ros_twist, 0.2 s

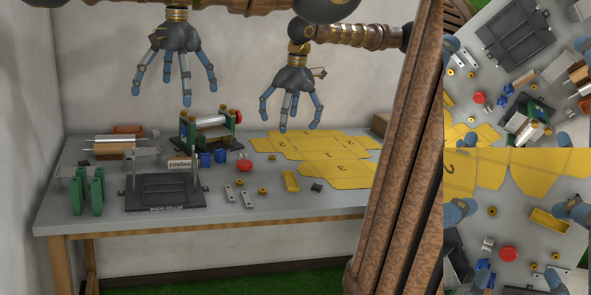R 503 6 177, 0 0 -100, -75 66 0, 140, tips 0 -84 179, 76 0 179, 0 76 179, -76 0 179. L 508 379 297, 0 0 -100, 0 100 0, 195, tips 0 110 179, 110 0 179, 0 -110 179, -110 0 179. Base. Camera -489 649 594, 84 -35 -41, -36 -93 6

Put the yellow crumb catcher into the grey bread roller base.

right_twist: {linear: {x: -0.104, y: 0.023, z: -0.106}, angular: {x: 0.01, y: 0.00, z: 1.05}}
right_gripper: {position: 0.122}
right_thumb: {thumb_x: 0.000, thumb_y: 0.029, thumb_z: 0.000}
right_index: {index_x: -0.036, index_y: 0.000, index_z: 0.000}
right_middle: {middle_x: 0.000, middle_y: -0.036, middle_z: 0.000}
right_ring: {ring_x: 0.036, ring_y: 0.000, ring_z: 0.000}
left_twist: {linear: {x: 0.000, y: 0.000, z: 0.000}, angular: {x: 0.00, y: 0.00, z: 0.00}}
left_gripper: {position: 0.195}
left_thumb: {thumb_x: 0.000, thumb_y: 0.000, thumb_z: 0.000}
left_index: {index_x: 0.000, index_y: 0.000, index_z: 0.000}
left_middle: {middle_x: 0.000, middle_y: 0.000, middle_z: 0.000}
left_ring: {ring_x: 0.000, ring_y: 0.000, ring_z: 0.000}
cmd_vel: {linear: {x: 0.000, y: 0.000}, angular: {z: 0.00}}
